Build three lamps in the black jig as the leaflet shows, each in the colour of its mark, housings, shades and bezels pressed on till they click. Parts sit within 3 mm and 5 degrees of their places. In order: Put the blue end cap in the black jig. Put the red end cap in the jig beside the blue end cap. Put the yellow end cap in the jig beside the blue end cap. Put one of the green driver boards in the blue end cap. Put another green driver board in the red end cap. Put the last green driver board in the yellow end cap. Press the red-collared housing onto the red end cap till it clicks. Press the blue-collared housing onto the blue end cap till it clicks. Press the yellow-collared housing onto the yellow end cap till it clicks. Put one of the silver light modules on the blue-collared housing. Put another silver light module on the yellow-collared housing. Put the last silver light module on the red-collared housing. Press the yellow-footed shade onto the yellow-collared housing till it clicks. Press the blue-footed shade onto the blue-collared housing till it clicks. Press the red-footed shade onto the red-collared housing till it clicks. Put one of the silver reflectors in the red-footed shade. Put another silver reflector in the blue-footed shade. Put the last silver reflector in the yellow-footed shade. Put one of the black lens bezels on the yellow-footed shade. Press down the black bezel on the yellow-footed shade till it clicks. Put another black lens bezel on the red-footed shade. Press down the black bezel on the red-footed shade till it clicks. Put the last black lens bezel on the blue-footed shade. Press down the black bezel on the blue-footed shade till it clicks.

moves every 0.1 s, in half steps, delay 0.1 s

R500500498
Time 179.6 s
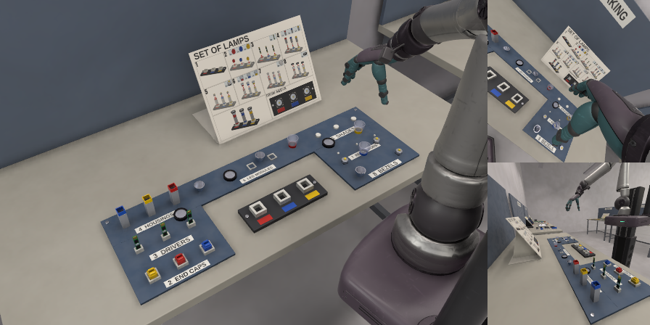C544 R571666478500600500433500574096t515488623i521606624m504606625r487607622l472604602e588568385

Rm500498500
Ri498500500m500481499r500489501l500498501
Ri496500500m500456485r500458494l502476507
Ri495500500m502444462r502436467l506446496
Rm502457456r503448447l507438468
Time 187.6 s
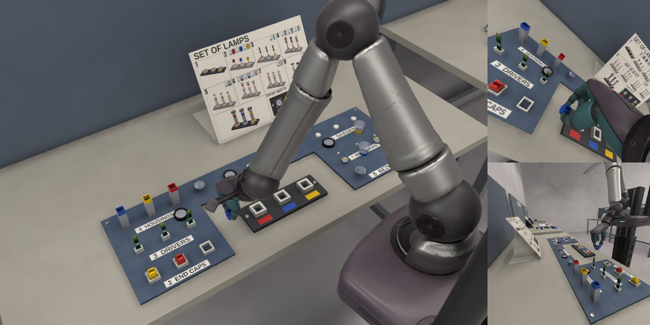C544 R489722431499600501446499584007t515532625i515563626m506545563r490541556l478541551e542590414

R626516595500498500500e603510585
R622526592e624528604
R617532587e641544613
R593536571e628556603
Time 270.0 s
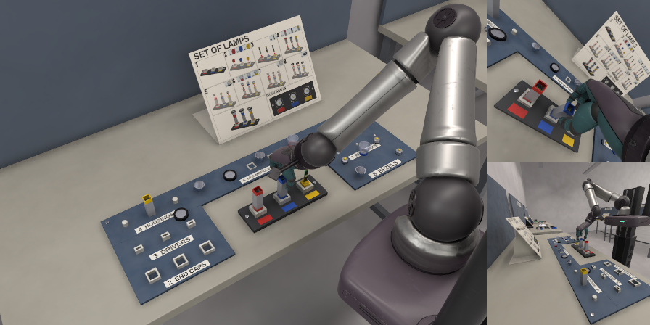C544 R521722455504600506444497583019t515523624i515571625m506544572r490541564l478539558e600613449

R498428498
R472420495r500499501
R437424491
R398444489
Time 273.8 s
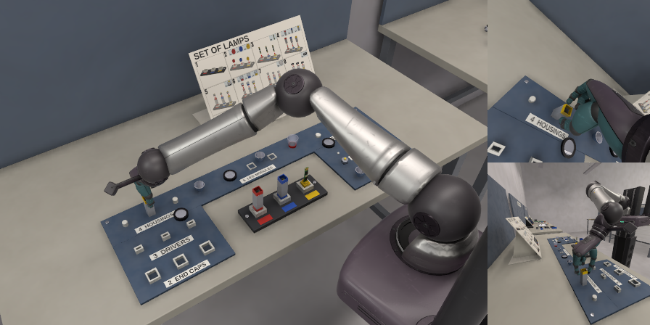C544 R429727446501600500446500584019t515523624i515571625m507544574r490540566l479539559e526639438

Rt500505500i500495500e498512502
Rt500506500i500495500
Ri500495500
hold
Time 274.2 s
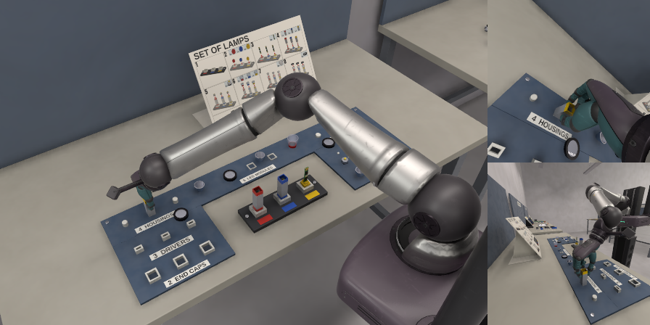C544 R430731446500600500446500584011t515528625i515564626m507544574r490540566l479539559e526641438

Rt501510497i502490497m500500499r500500499l500500499
Rt502520493i503481493m500500497r500500497l500500497
Rt503527488i505474488
Rt503526489m500500497r500500497
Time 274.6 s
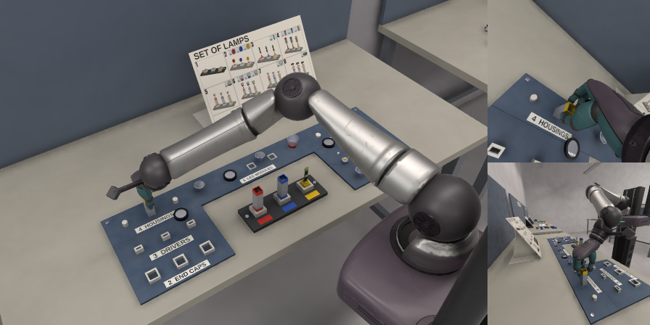C544 R429731446500600500446500584006t515532624i515561625m507544572r490540564l479539557e526641438

R502496498t503527489i505473488m500500497r500500497l501501498
R502484498i505474489m500500497l501501498
R504468499m500500497r500500497l501501498
R516440503m500500497r500500497l500500498
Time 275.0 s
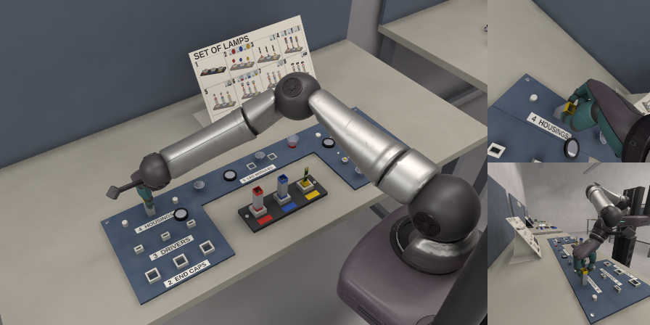C544 R429730446500600500446500584006t515532624i515561625m507544569r490540561l479540555e526641438

R532418505e536448516
R561404510m500500497r500501497l500500498e560430527
R589404515e583420535
R614414520m500500497l500501498e601414536
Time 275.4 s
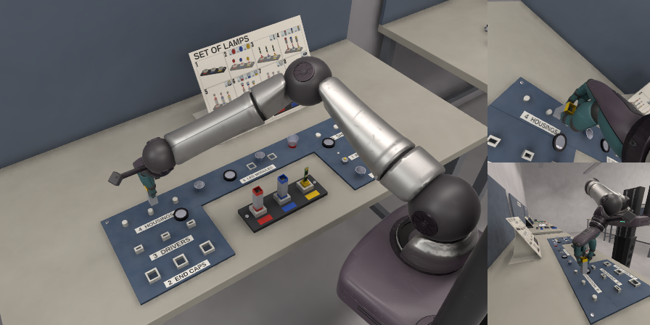C544 R435718447500600500447500585006t515532624i515561625m507544566r490540558l479540553e531633440

R632428525e614418534
R642442526m500501498r500501499l500501499e621422529
R646454525500502498500e626428522
R650462526e628432514
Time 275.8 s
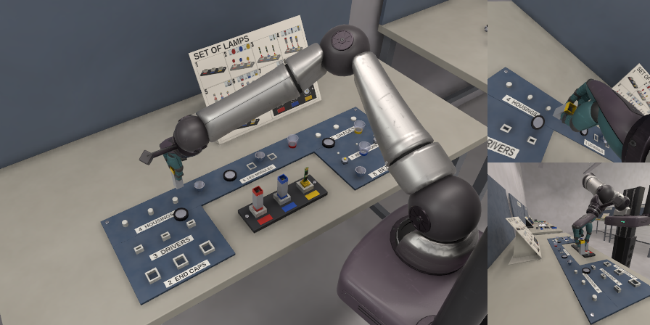C544 R454707451499600500447499585006t515532624i515561625m507545563r490541557l478541551e548620446

R652470526r499502499e631438504
R652474526e634442497
R652480526e636446489
R652484526e635450480
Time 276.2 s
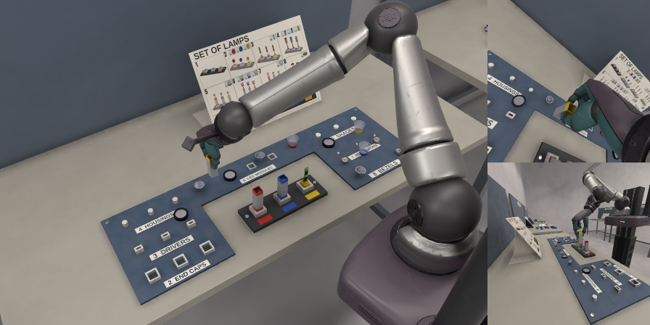C544 R478702455500600501447499585006t515532624i515561625m507545563r490543556l478542551e569609447

R652488526e633454470
R652494526e632458462
R652498526500500500500e630464453
R652504526e626470449
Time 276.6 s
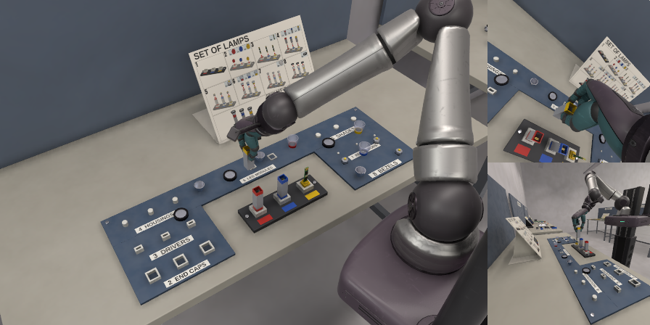C544 R501700460500600501447499585006t515532624i515561625m507545563r490543556l478542551e590601443

R652510524e621476444
R648518523e613486442
R640528522e604498449
R611536517
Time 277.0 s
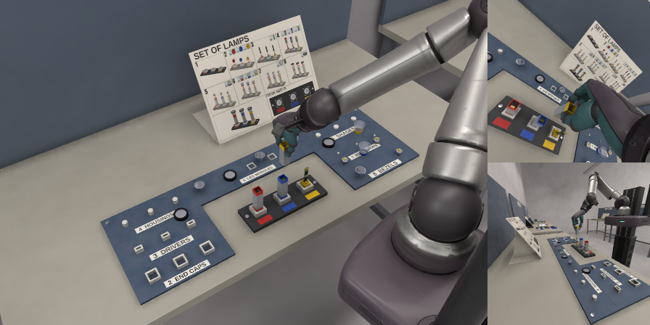C544 R525702464500600501447499585006t515532624i515561625m507545563r490543556l478542551e610597435

R579540512
R546530506
R522518502
hold
